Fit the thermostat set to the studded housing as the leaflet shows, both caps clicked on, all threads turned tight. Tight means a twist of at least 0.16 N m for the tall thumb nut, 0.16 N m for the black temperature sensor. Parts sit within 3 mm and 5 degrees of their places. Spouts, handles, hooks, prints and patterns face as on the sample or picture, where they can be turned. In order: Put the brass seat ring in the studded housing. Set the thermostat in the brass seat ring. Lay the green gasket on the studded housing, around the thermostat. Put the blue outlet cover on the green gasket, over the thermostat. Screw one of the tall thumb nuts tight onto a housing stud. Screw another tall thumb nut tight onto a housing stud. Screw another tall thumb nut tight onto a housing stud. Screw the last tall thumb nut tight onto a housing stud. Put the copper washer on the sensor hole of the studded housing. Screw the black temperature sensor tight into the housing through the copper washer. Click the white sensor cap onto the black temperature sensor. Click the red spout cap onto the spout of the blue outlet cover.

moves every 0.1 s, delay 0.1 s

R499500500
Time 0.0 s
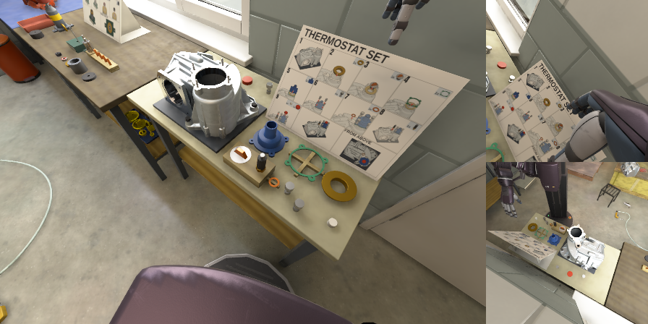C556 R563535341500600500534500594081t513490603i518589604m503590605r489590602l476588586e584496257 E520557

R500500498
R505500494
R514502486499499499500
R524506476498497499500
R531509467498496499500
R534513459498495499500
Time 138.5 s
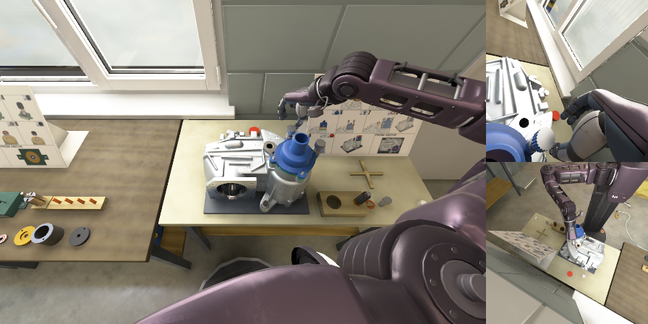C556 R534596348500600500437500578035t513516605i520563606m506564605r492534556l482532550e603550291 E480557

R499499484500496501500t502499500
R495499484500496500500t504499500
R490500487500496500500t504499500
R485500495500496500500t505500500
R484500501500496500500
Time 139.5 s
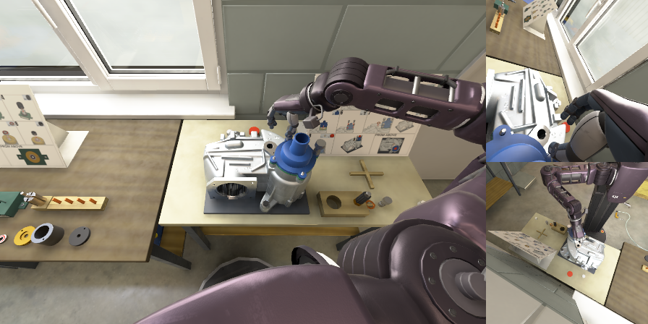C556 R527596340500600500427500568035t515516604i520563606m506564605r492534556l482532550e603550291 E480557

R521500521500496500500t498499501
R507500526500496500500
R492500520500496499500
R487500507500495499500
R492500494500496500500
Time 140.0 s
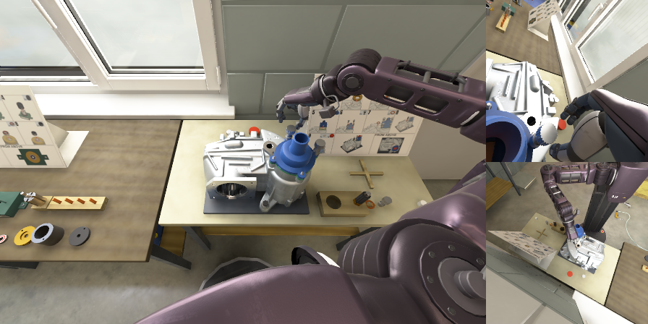C556 R533596347500600500422500562036t513515605i520563606m506564605r492534556l482532550e603550291 E480557

R500499487501496500500
R503499485500496500500t502500500
R499499484500496500500
R493500485500496500500t504500500
R487500491500496500500
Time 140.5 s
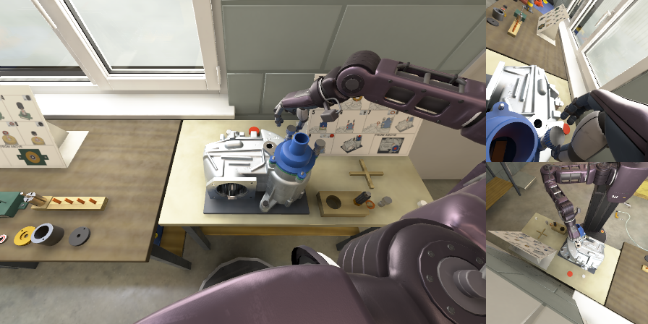C556 R532596343500600500417500556037t510514605i520563606m506564605r492534556l482532550e603550289 E480557

R484499497500496500500t504503500
R486500497500496500500
R492500494500496500500t501507499
R504500492500496500500t500506499
R515500494500496500500t499502500
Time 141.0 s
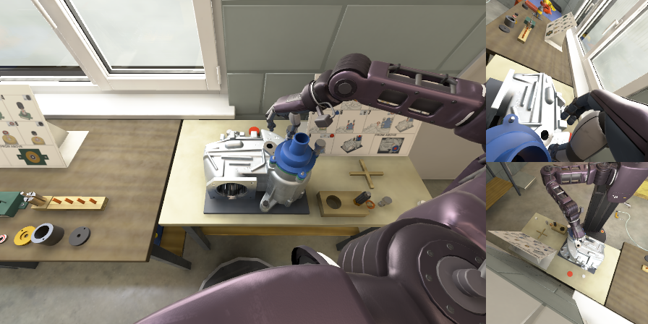C556 R527596339500600500413500550036t515515605i520563606m506564605r492534556l482532550e603550291 E480557

R520500510500496500500t498499500
R516500526500496500500
R501500528500496500500
R487500518500496500500
R486499503500496499500
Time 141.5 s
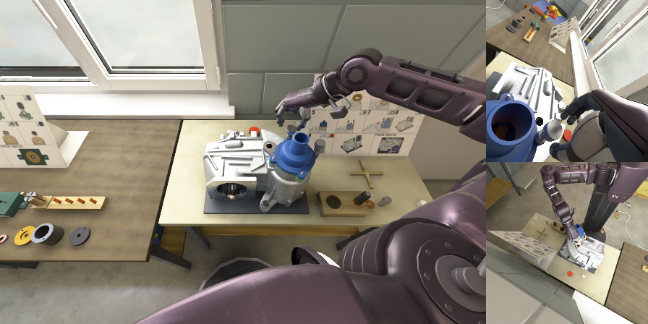C556 R533596346499600500410499544035t513516604i520563606m506564605r492534556l482532550e602550291 E480557

R494499492500496499500
R502499487501496500500
R506500486500496501500
R503500485500496500500
R496499484500496500500t504499501
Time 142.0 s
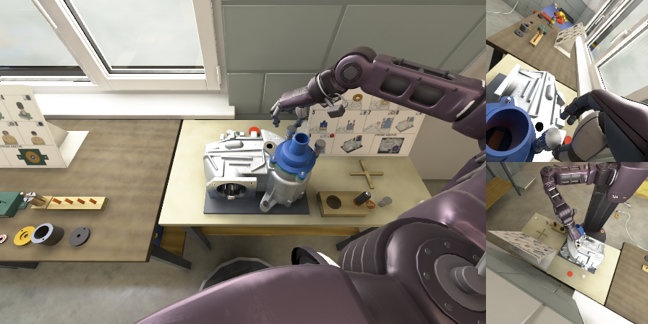C556 R531596344500600501407499537035t510516604i520563606m506564605r492534556l482532550e602550292 E480557

R489499488500496500500
R485500493500496500500t504502500
R487500494500496500500t503504500
R492500493500496500500t501506500
R497500494
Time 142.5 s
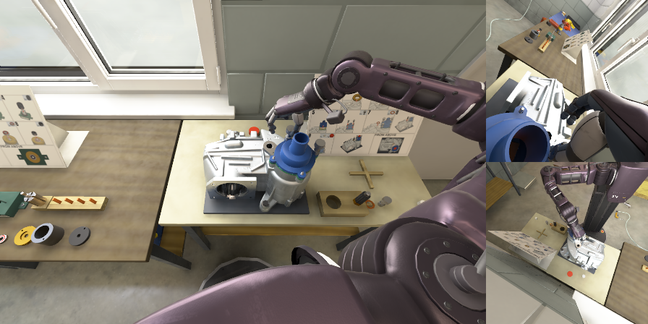C556 R527596338500600501405499530038t515512605i520563606m506564605r492534556l482532550e602550292 E480557

Rt498501500
Re499493501
Re499494501
hold
Re499495501
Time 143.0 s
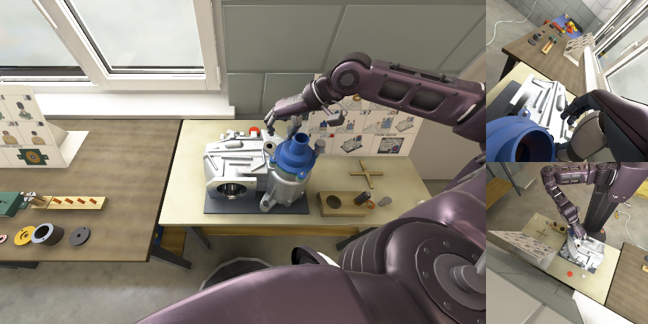C556 R527596337500600500404499528035t513516605i520563606m506564605r492534556l482532550e602550292 E480557

Re499495501
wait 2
R508500499500498500500
R517500501500497500500
R518500515500496500500
R510500528500496499500
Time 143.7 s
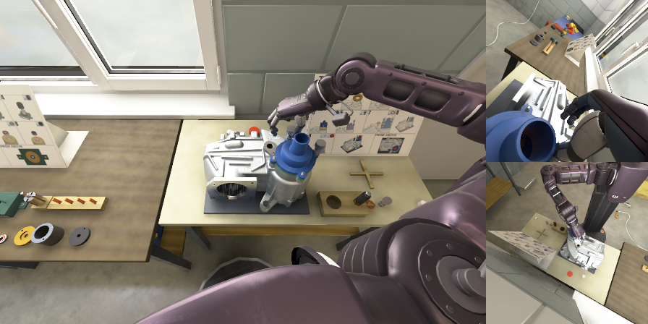C556 R530596337499600500403499526035t513516605i520563606m506564605r492534556l482532550e603550290 E480557

R494500527500496499500
R483499515500496500500
R486499500500496500500
R496499491500496500500
R505499488501496500500
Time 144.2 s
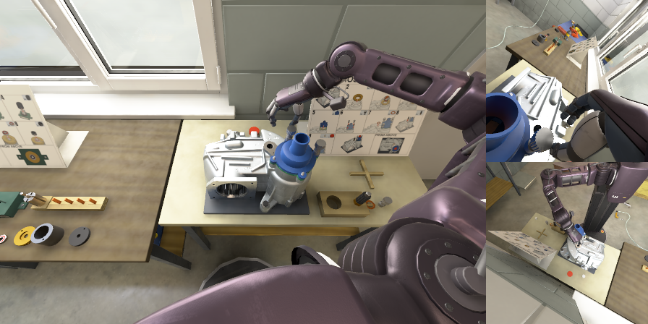C556 R529596346500600500402500519035t513516605i520563606m506564605r492534556l482532550e599550297 E480557

R509500488500496500500t502499500
R506500485500496500500t504499500
R500500483500496500500t505499500
R491499485500496500500t506501500
R486499490500496499500t506503500
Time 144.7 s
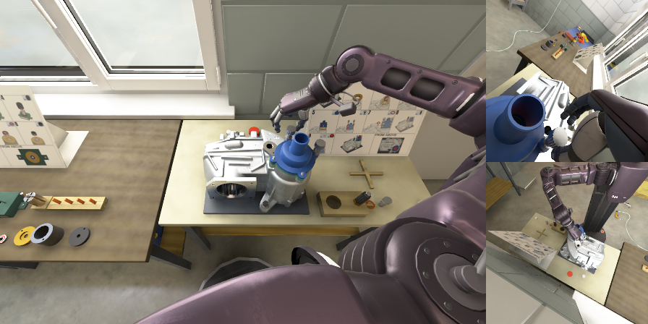C556 R531596340499600501401499511039t510512605i520563606m506564605r492534556l482532550e601550293 E480557

R488500491500496500500t504505499
R495500491500496500500t501507499
R508500494500496500500t499506499
R517499502500496500500t498501500
R513500518500496500500t497499501
